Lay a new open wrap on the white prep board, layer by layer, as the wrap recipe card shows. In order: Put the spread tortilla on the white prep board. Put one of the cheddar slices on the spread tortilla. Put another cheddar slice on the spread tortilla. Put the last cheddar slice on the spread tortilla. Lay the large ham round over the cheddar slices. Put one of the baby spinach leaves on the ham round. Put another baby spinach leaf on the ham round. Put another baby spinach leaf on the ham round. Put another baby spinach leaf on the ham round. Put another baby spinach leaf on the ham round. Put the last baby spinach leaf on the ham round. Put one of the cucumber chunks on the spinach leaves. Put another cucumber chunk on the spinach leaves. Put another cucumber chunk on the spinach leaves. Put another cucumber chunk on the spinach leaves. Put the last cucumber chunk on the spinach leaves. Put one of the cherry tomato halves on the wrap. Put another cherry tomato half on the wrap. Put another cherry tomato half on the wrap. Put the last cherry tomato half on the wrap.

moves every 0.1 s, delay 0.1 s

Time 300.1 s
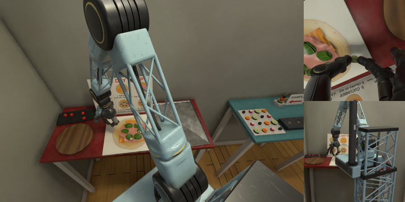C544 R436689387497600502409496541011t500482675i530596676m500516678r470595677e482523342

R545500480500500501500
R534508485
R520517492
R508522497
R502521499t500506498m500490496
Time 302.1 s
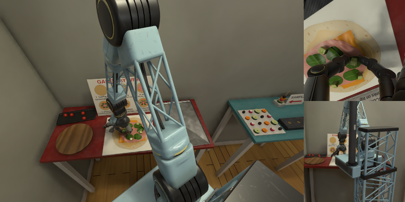C544 R454697379496600502409495541023t500476676i530622659m500522678r470622659e488522344

R497488501500499500500
R491478504500497500500t500498500m500502500
R476482510500492499500t500496500m500504500
R462492517500487499500
R453498521500485498500
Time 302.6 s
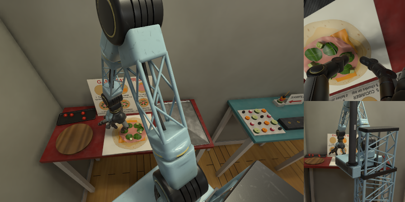C544 R446691382496600501406496533027t500474676i530625657m500524678r470624657e489520341

R452498521500484499500
R453498520500484499500
R453499520500485499500
R452498520501485499500
R453498520501485500500
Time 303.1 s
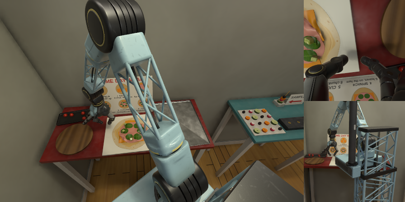C544 R421690393499600500400499505030t500472676i530625657m500526678r470624657e479528349

R453498520500484500500
R454499521500484499500
R453499521501485499500
R453500520501486500500
R454503520501488500500
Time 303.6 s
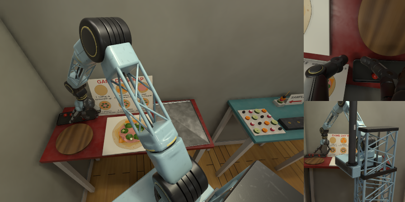C544 R395689404501600500403501476030t500472676i530625657m500526678r470624657e468540357

R455507519500491500500
R462509516500495500500
R472508513
R486504506
R496501502
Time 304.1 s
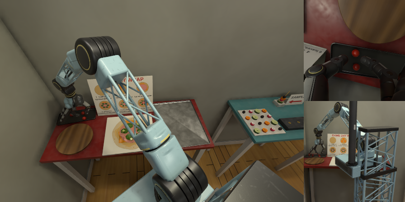C544 R376693412502600500406502465030t500472676i530625657m500526678r470624657e456556364

hold
hold
hold
hold
R500507500
R500515500501500500500
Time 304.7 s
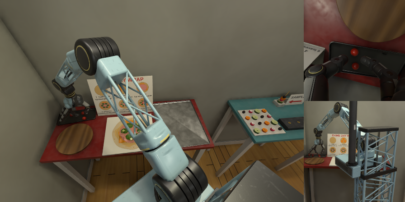C544 R375693412501600500406501465030t500472676i530625657m500526678r470624657e456557364

R500519500
R500517500
R500515500
R500514499
R499509499
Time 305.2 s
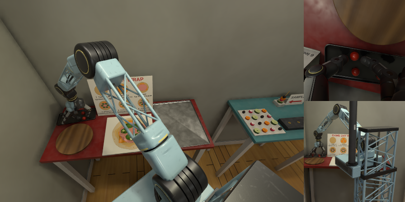C544 R375701413502600501406502465030t500472676i530625657m500526678r470624657e453561366

Rt500502500m500500501
Rt500505500m500497501
hold
Rt500505500m500497501
Rt500505500m500496500
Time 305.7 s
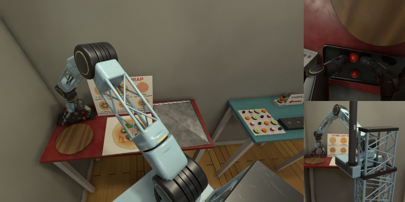C544 R375702413501600501406501465026t500475676i530625657m500524678r470624657e453562366

Rt500505500
Rt500505500m500496500
Rt500505500m500496500
Rm500497501
Rt500505500m500496501
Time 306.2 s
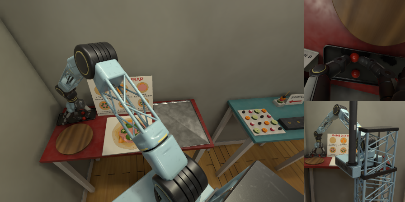C544 R375702413502600501406502465017t500480676i530625657m500520677r470624657e452562366

Rt500502499m500498499
Rt500506498i500496503m500492497r500495504
Rt500510496i500493506m500487495r500493506
Ri500493506m500486494r500492506
Rt500510497i500492506m500486495r500492506
Ri500492506r500492506
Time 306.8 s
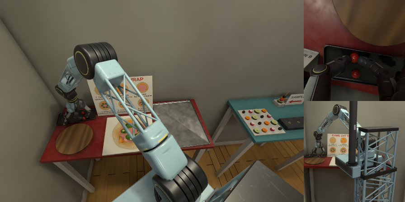C544 R375702413502600501406502465012t500481675i530619662m500517677r470618662e452562366

Ri500492506r500492505
Ri500492505r500492505
R499503499t500510496i500492505r500492505
R499500499i500493504r500492505
R500495499i500493504r500492504
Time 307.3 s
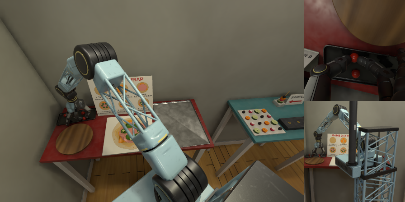C544 R375702413502600501406502465011t500482675i530606671m500516677r470606670e452562366

R500487499i500494503r500492504
R500481500
R500480500i500497501r500496502
R500482500i500496501
R500489500
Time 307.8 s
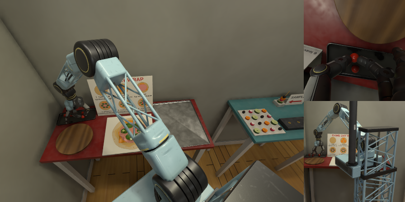C544 R375696412501600501406502465011t500482675i530598675m500517677r470596676e455558364

hold
R500500501
hold
hold
hold
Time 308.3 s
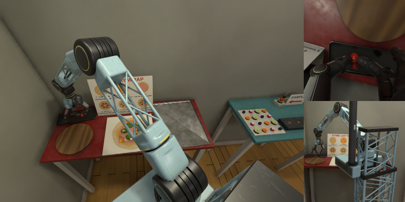C544 R375693412501600501406502465011t500482675i530595676m500517677r470595676e455556364

R513500495
R528499489499499501500
R541496484499497501500
R548496480499497501500
R551497478499497501500
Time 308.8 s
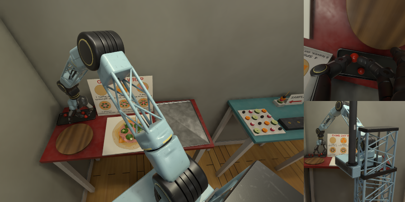C544 R385692408501600500407501463011t500482675i530595676m500517677r470595676e462549362

R551497478499497501500
R552497479499497500500
R551497479499497500500
R551497479499497500500
R552497479499497500500
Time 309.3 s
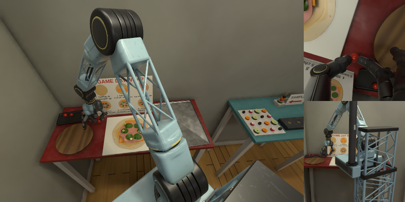C544 R413691397498600500409499458011t500482675i530595676m500517677r470595676e479534357

R552497479499497500500
R551496479499497500500
R551496479499497500500
R551497479498498500500
R551498479498498501500
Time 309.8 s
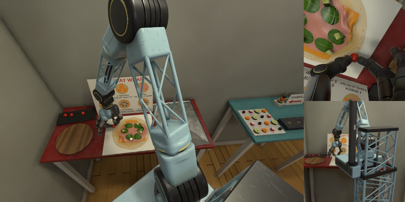C544 R441689386497600500412497453011t500482675i530595676m500517677r470595676e495523349

R548500480499497501500
R536508485
R522517491499499499500
R509523496499499499500
R503521500t500507498i500499501m500489496
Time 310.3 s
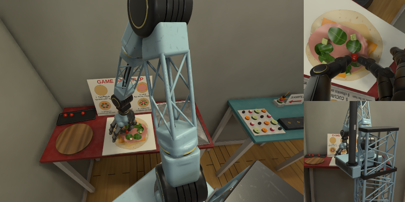C544 R462692377496600498414495450011t500482675i530595676m500517677r470595676e505519347

R501513499t500502499i500500501m500496499
R500504500t500499500i500500499m500501500
Ri500500499
Rt500499500m500501500
Ri500501500
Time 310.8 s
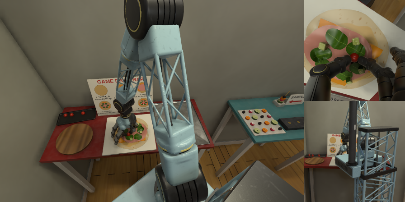C544 R463698376496600498414496449014t500481675i530594676m500518678r470595676e502522351

Rt500497500i500502499m500502500r500502499
hold
hold
Rt500498500i500512494m500501500r500514492
Ri500520489m500501500r500517491
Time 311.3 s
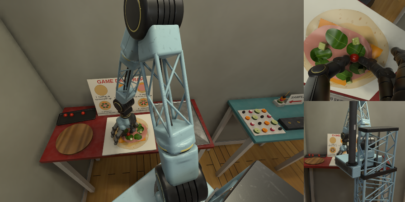C544 R463698376496600498414496449019t500478676i530597675m500520678r470596676e502522351

Ri500518490r500516490
Rt500499500i500513491m500501500r500515489
Ri500510492r500512491
Rr500509493
R499498500i500505496
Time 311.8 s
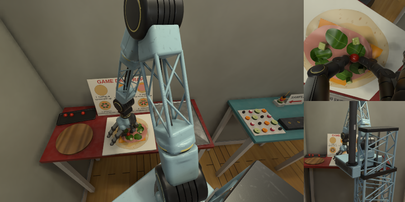C544 R463698376496600498414496449021t500476676i530620661m500521678r470620661e502522351

R496488501
R489479504500501500500t500498500m500503500r500501499
R474482510500502500500t500496500m500505500
R459493515500502499500
R451500518500502499500
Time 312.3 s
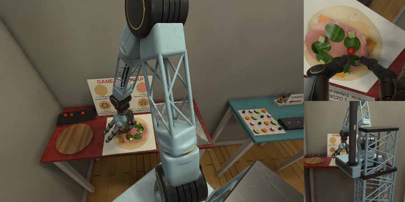C544 R457691379496600498413496450026t500475676i530625657m500524678r470624657e503520348

R450500518501503499500
R451499517501503499500
R451499517501503499500
R451499518
R451499518501502500500
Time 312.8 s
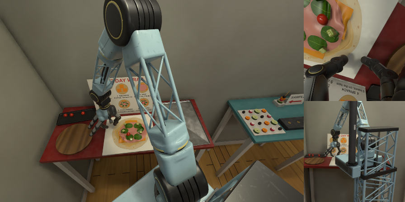C544 R431691388499600499411498455030t500472676i530625657m500526678r470625657e488527352

R451499518501503500500
R451500517501503500500
R451499517501503500500
R451499518501502500500
R451500518501502500500
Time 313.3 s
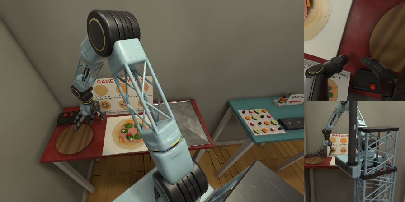C544 R404691397500600499409500459031t500472676i530625657m500526678r470625657e473537357

R452500518501503500500
R453500520501503500500
R455501524501502500500
R462503532501502500500
R470504538
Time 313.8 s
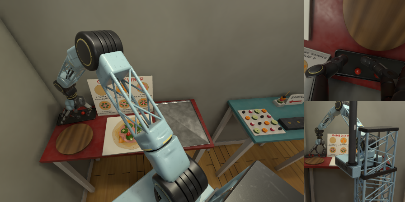C544 R379691408501600500407501464031t500472676i530625657m500526678r470625657e458552362

R482505537501501500500
R492505531
R497503517
R500500506
hold
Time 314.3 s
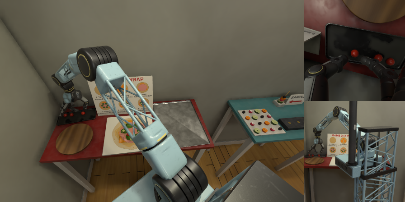C544 R369693424502600500406502465031t500472676i530625657m500526678r470625657e452567369

hold
R500508501
R499516502
R499519501
R500517500
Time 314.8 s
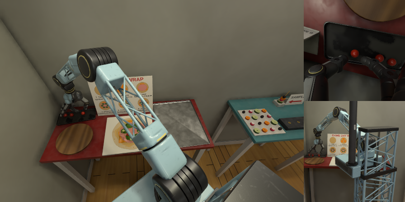C544 R369696425502600501406502465031t500472676i530625657m500526678r470625657e451568370

R500515500
R500514500
R500509500
Rt500501500
Rt500504500m500497501
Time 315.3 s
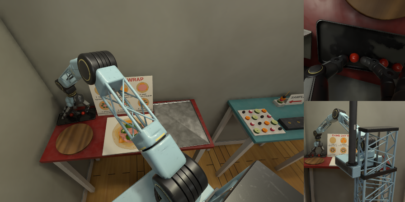C544 R369702425502600501406502465030t500472675i530625657m500525677r470625657e450572371

hold
hold
R501505500t500504500m500497501
R501505500500500500500t500504501m500497501
Rm500496501
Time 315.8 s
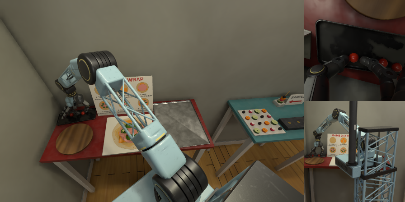C544 R368702425501600501406501465024t500476676i530625657m500524677r470625657e450572371

Rt500505500m500496500
Rt500505500m500495500
Rt500506500m500495500
hold
Rt500502499m500498499
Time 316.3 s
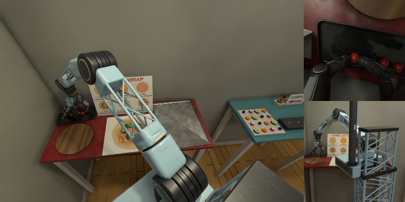C544 R369702425502600501406502465015t500481676i530625657m500519678r470625657e450572371

Rt500505498i500498502m500492497r500496503
Rt500509496i500494505m500486495r500493506
Rt500510496i500492507m500485494r500492506
Rt500510496i500492506r500492506
Ri500492506r500492506
Ri500492506r500492505
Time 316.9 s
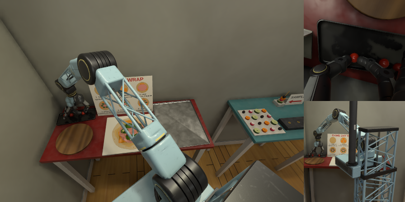C544 R369702425502600501406502465011t500482675i530617663m500517677r470616664e449572371

R499504499i500492505m500487495r500492505
R499500499i500492505r500492505
R500495499r500492505
R500488499i500494504r500492505
R500481500i500494503r500492504
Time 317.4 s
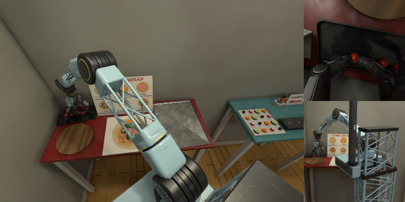C544 R369702425502600501406502465011t500482675i530606671m500517677r470604672e450571370

R500480500
R500482500
R501489500i500497501r500497501
hold
Ri500496501
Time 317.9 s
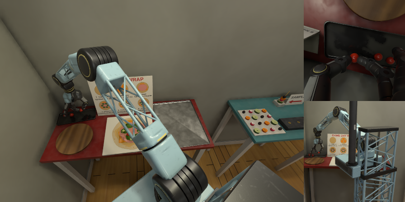C544 R369693425501600501406501465011t500482675i530599675m500517677r470596676e452566369

hold
R501500498
R508500490
R517499480
R528497470
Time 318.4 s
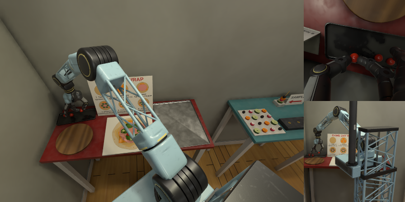C544 R370694423501600501406502465011t500482675i530595676m500517677r470594676e453565368

R535497465500501501500
R540497465
R542497466499501500500
R545498470
R547498473499501500500
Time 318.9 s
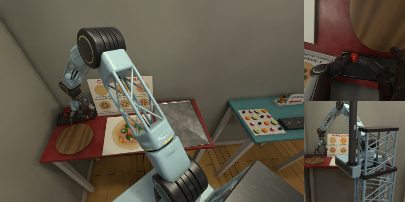C544 R389692406500600501406500466011t500482675i530595676m500517677r470594676e463546360

R548497477
R549497480498501500500
R551497483498502501500
R553497487
R553497490499501500500
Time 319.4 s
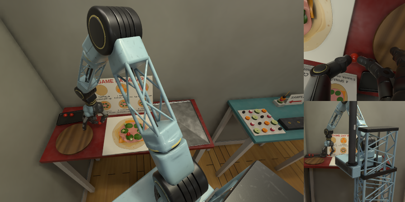C544 R415691394498600500405498468011t500482675i530595676m500517677r470594676e478532354

R553497492499501500500
R553497493499502500500
R554497494499502500500
R553497494499501500500
R553498495499501500500
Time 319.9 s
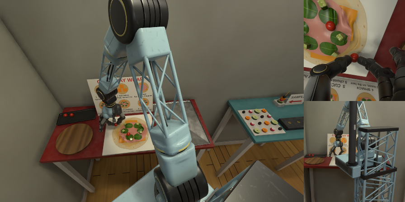C544 R444689389497600500404497471011t500482675i530595676m500517677r470594676e495523350

R553498495
R550500495499502500500
R536508496
R521517498
R508522499500500500500
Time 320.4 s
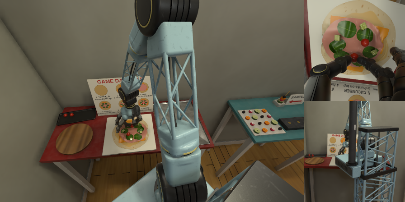C544 R469690387496600499404495473011t500482675i530595676m500517677r470594676e509519347

R502521500t500507498m500490497
R501512500t500502499m500496499
R500504500t500499500m500500499
Rm500500499
Rt500499500m500501500
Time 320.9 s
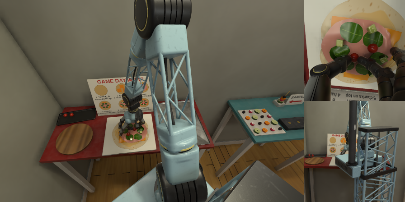C544 R472698386495600499404495473013t500481675i530595676m500518677r470594676e507523353

Rt500499500
Rt500497500i500502499m500502500r500502499
hold
Ri500507497r500507497
Rt500498500i500517491m500501500r500515492
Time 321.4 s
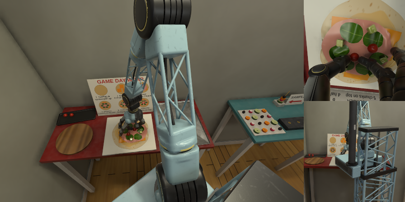C544 R472698387496600499404495473018t500478675i530596675m500520677r470595676e507523353

Rt500498500i500520488m500502500r500517490
Ri500518488m500502501r500516490
Ri500512491r500513490
Ri500508494r500511492
Ri500505496r500507494
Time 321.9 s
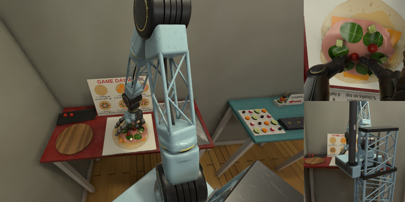C544 R472698387496600499404495473023t500476675i530620661m500522678r470617663e507523353

R499498500r500504497
R494488501500498500500r500501499
R487478502500496500500t500497500i500501499m500502500r500504497
R470482503500492499500t500496500i500502498m500503500r500502498
R454492505500488499500m500503500
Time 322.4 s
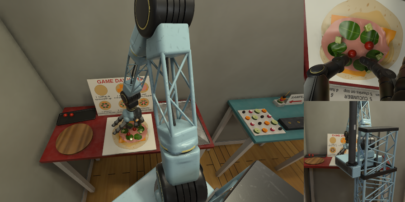C544 R469693387496600499405495470024t500475675i530623659m500523678r470624658e508520350

R444499507501486499500
R444499507501485500500i500503497
R445499506501485500500
R445499508501485500500
R445499508501485500500
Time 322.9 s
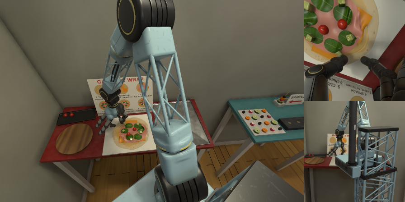C544 R442690390497600499415497447030t500472675i530622659m500526678r470625657e496525353

R446498508501485500500
R446499508501484500500
R446499510501484499500
R446499512501485500500
R446499513501486500500
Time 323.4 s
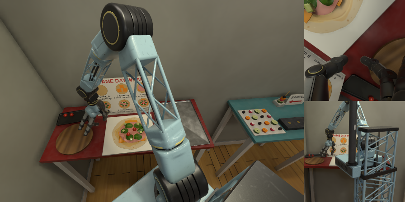C544 R413690395499600499434499425030t500472675i530622659m500526678r470625657e483535360

R448499515501487500500
R448499517501488500500
R449499520501488500500
R450499522501488500500
R450499523502488500500
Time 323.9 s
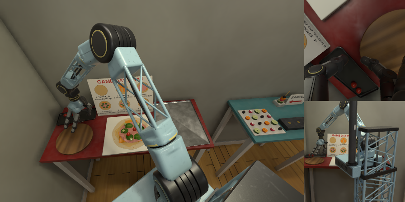C544 R384689403501600500455500411030t500472675i530622659m500526678r470625657e469550368

R450500523502488501500
R450503522501490501500
R452507521501492500500
R458509515501495500500
R467509510
